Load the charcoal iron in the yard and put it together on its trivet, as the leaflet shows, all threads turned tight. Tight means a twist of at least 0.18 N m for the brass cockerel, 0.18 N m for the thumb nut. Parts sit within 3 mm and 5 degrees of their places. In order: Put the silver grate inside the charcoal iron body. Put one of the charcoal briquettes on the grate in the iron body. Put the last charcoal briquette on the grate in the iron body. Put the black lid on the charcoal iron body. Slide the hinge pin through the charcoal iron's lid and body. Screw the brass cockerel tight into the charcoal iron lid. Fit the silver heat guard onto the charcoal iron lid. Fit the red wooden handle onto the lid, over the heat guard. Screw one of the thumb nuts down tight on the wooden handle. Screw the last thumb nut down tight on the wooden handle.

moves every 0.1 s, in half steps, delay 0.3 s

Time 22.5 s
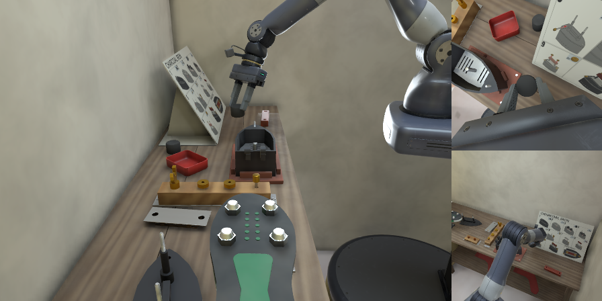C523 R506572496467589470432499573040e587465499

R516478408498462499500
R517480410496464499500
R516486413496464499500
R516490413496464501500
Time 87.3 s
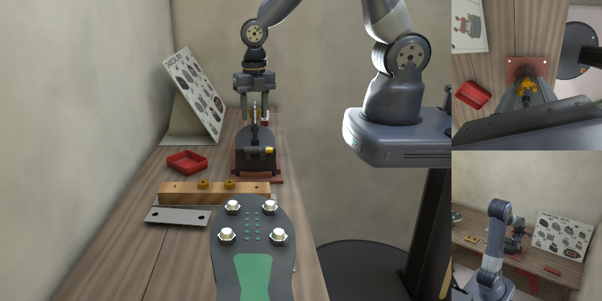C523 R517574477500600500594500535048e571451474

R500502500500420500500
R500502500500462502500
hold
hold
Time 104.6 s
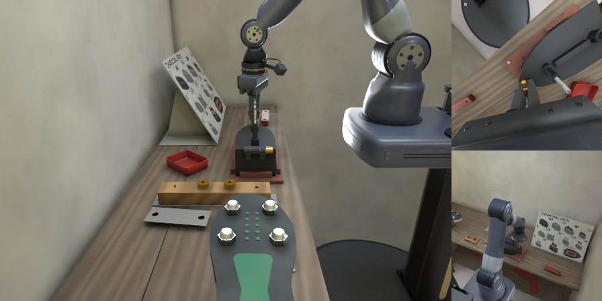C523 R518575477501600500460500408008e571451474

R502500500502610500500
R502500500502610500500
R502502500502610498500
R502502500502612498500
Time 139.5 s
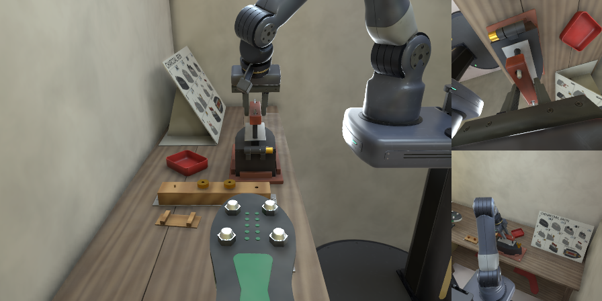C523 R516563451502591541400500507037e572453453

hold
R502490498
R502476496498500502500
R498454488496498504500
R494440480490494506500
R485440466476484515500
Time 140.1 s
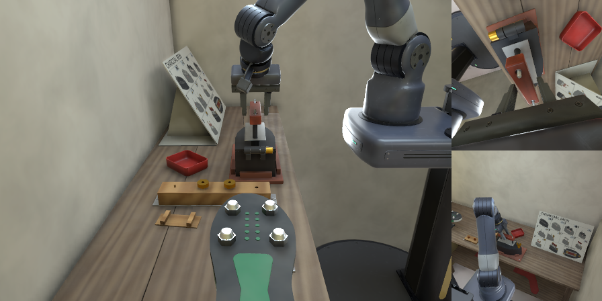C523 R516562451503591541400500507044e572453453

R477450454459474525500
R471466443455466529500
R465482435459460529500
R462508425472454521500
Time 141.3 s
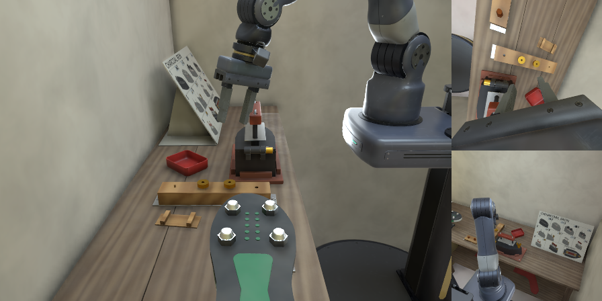C523 R501559417477597492417476449047e575452452

R498538488506492484500
R498524492502494490500
R498516496502496496500
R500508498
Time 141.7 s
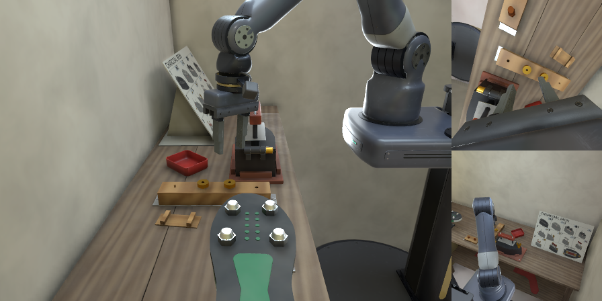C523 R499571412495600498423495437050e562462444

R502502500500500500500
hold
hold
R500502500
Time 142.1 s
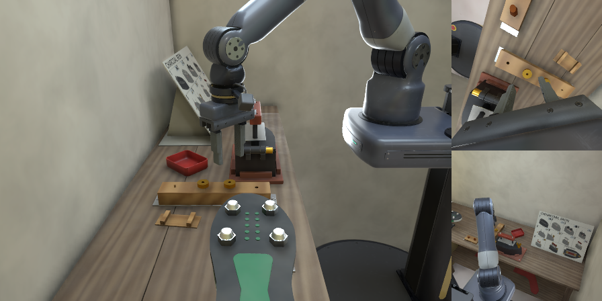C523 R499575410500600500424500435050e558466442

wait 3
R500514500
R500528500500500498497
R500544500500498498500
R498552498
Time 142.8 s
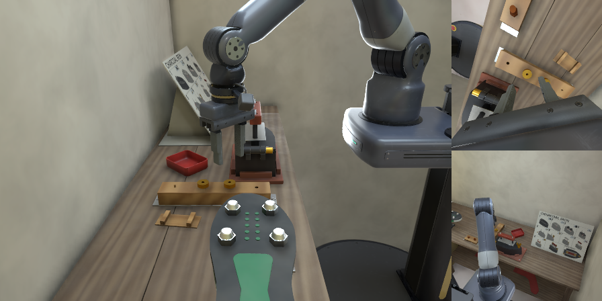C523 R499575410500600500424500435050e558466442

R500550500500500500495
R500540500500500500493
R502530500
R502520500
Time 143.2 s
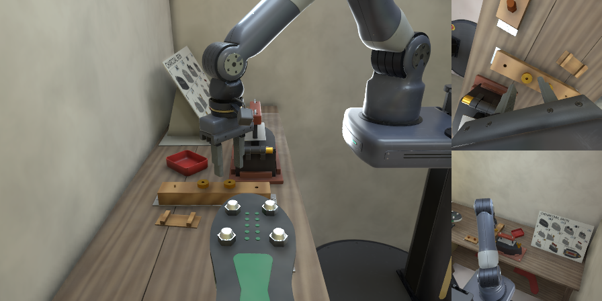C523 R498583410501600500425501434047e554470440

hold
R500502502
hold
hold
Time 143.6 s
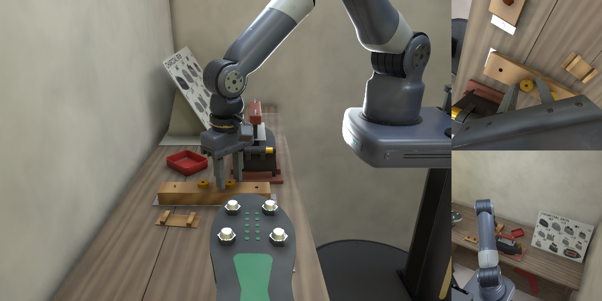C523 R498590410501600500425501434040e552473438

R500502500500500500460
hold
hold
R502500502
hold
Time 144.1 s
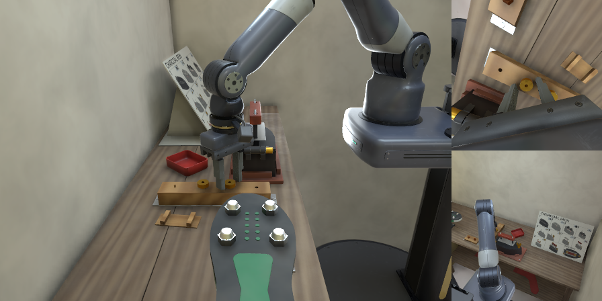C523 R498590410501600500425501434039e552474438

hold
hold
hold
R500490500
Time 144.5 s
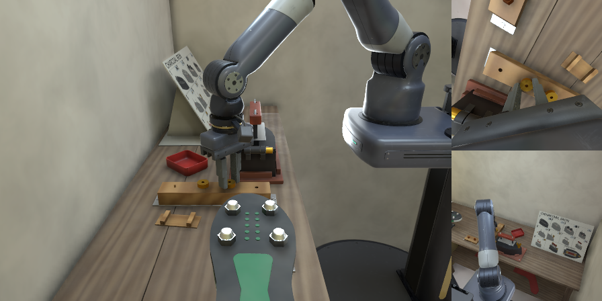C523 R498590410501600500425501434026e552473438

R502474502
R504452506500496500500
R508434514500488500500
R515424528498478500500
R523420540498470500500
R527420547500466500500
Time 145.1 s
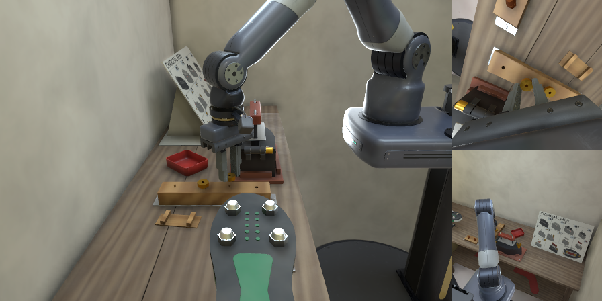C523 R499584410501600500426501433026e554470440

R527422547502464500500
R527422549500464500500
R527424547500464500500
R527426547500464500500
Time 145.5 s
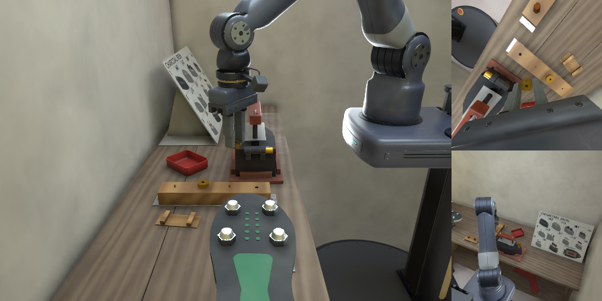C523 R502569417500600499438500421026e564459448

R527432545500466500500
R525444543500468500500
R523460540502470500500
R519482534502474500500
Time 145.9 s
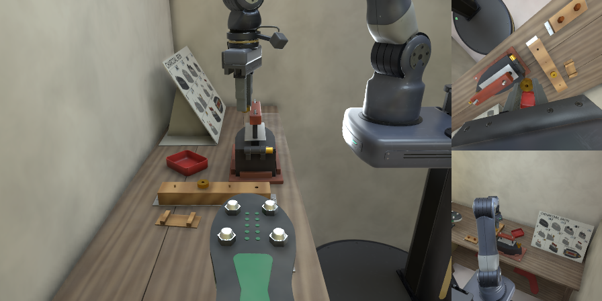C523 R509550428500600499466499406026e577450457

R515502528500478500500
R510522518500486500500
R506532508
R502528502
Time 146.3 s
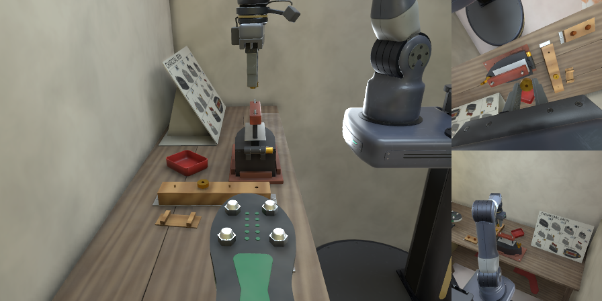C523 R514540437499600500488500401026e586446462

R500518500
hold
hold
hold
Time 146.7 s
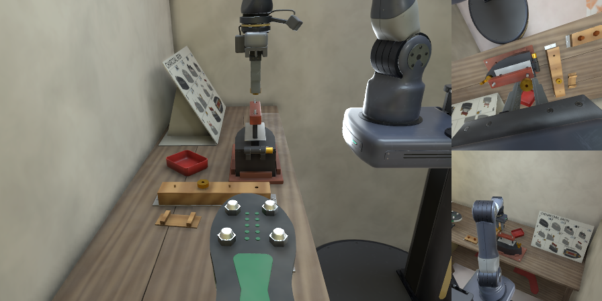C523 R515545439499600500494500400026e585446462

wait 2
R500508500
R500514500500498498500
R500518500
R500520500
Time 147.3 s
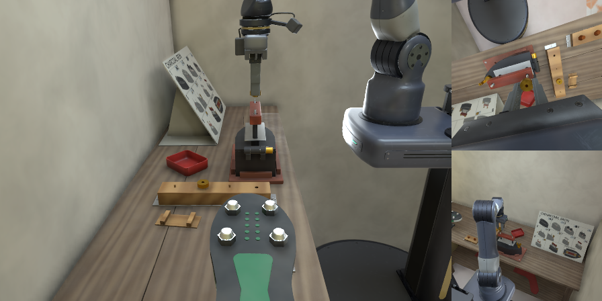C523 R515546439499600500494500400026e585446462

R502524500
R502524500
R500524500
R500524500
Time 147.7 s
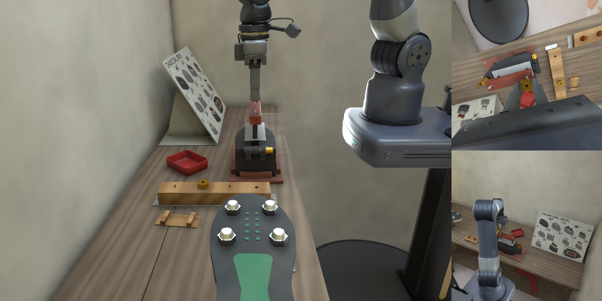C523 R515549439500600500495500400026e583447461

R500520500
R500514500
R502508500
hold
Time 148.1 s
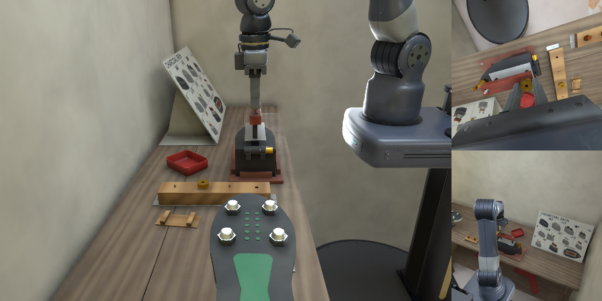C523 R515555439500600500495500400026e580448461

hold
R502506500500548500500
R502506500500598500500
R502506500500616500500
R502506500500616500500
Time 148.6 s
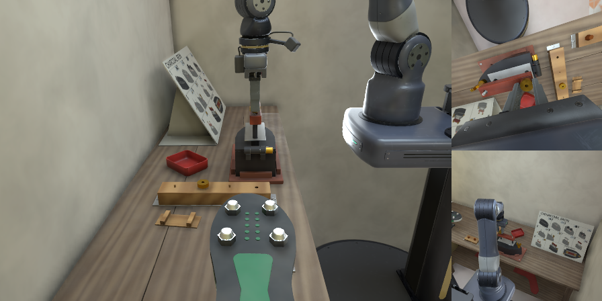C523 R515556439500600500495500400026e580448460

R502506500500618500500
R502506500500618500500
R502504500500618500500
R502504500500616500500
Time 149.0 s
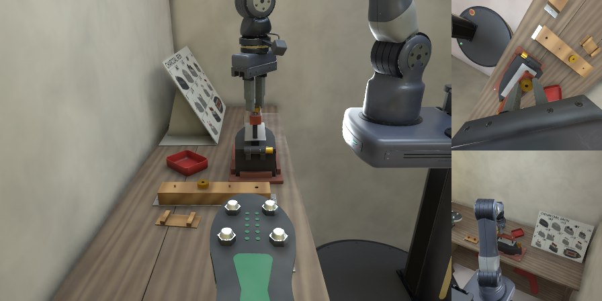C523 R515556439500600500426500433026e580448460

R500504500500618500500
R500504500500620500500
R500504500500618502500
R500504500500618502500
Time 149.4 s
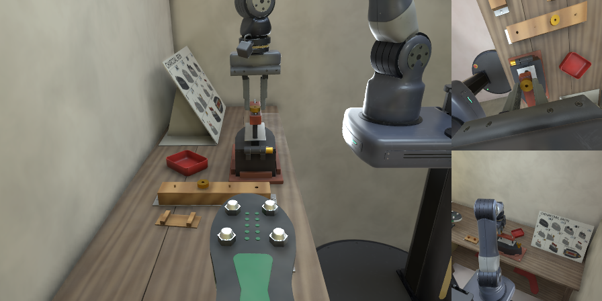C523 R515556439500600500401500513026e580448460

R500504500500616500500
R500504500500618500500
R500502500502616500500
R500502500502618500500
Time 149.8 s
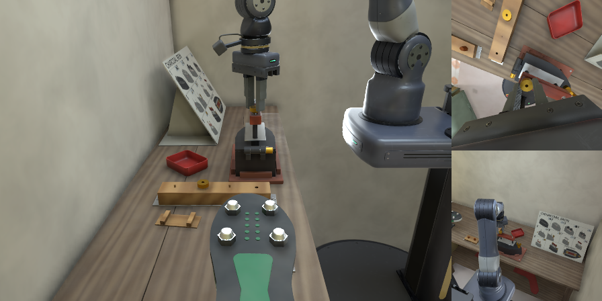C523 R515556439500600500448501585026e580448460

R500502500500618500500
R500502500500616500500
R500502500502616500500
R500502500502616500500
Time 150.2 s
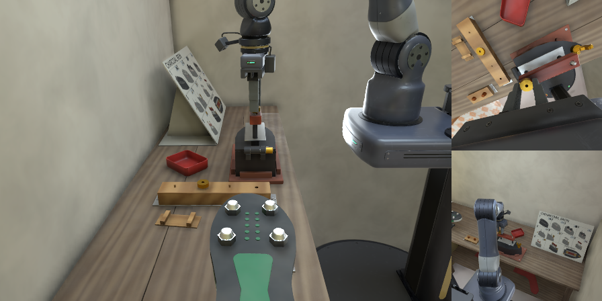C523 R515556438501600500533500595026e580448460

R500502500500618500500
R500502502500618500500
R500500502500614500500
R502500502502616500500
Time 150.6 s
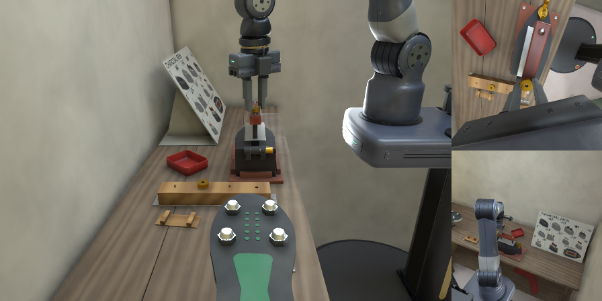C523 R515556438501600500593500536026e580448460

R502500500502618500500
R502500500500608500500
R502500500500568500500
R502500500502522500500
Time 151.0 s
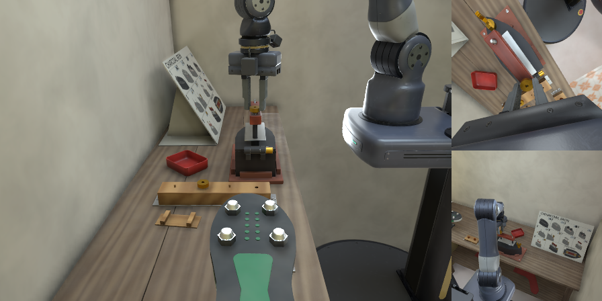C523 R515556438501600500587499451026e580448460

hold
R502500500500500500500
hold
R502500500500492500510
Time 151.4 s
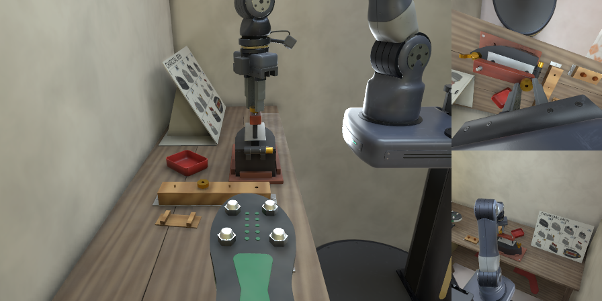C523 R515556438501600500551499414026e579448460

R502500500500454500509
R500500502500412500500
R500502502498392500500
R500502500498388500500
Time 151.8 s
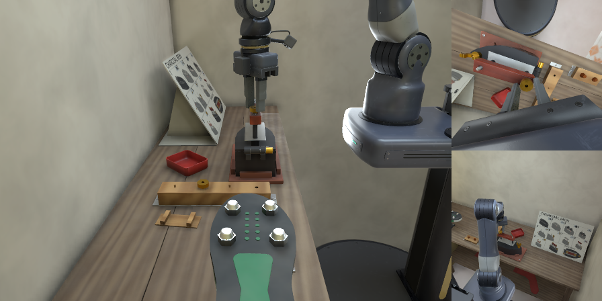C523 R515556438501600500556499417035e580448460

R500502500500388500500
R500502500500388500500
R502502502498390500500
R502502502498390500500
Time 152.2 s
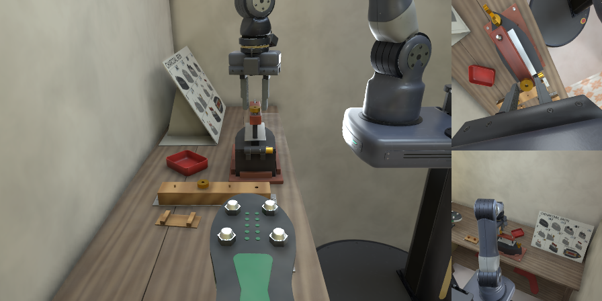C523 R515556438501600500596499472035e580448460

R500502500500390500500
R500502500500388500500
R500502500500390500500
R500502502500388500500
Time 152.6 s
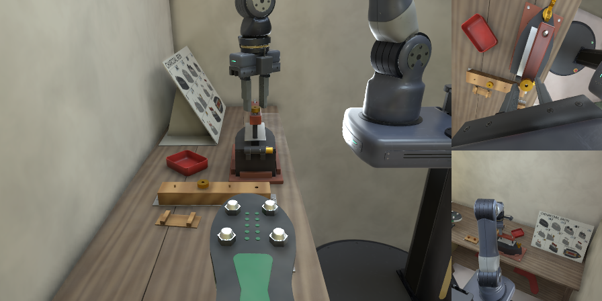C523 R515556439500600499585500553035e580448460

R502502502500388500500
R502502502500390500500
R500502500500388500500
R500502500500390500500
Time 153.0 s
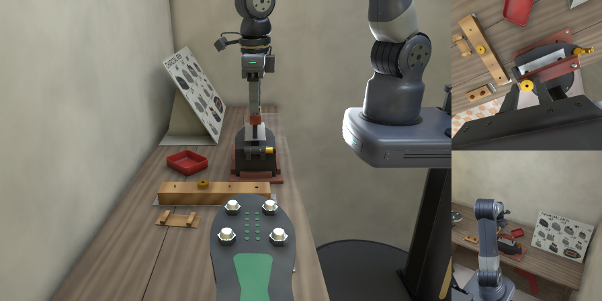C523 R515556438500600500507500600035e580448460

R500500500500390498500
R502500500500390498500
R500502500498388500500
R500502502498388500500
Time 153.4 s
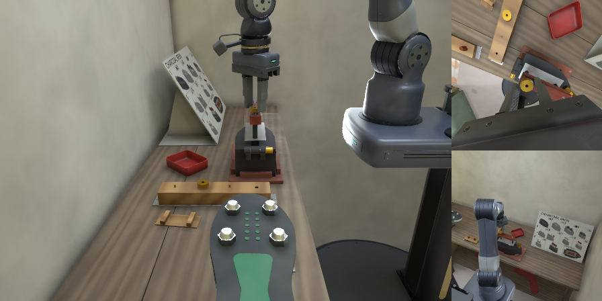C523 R515556438500600500438500579035e580448460

R500502502500390500500
R500502500500390500500
R502502500500390500500
R502502500498388500500
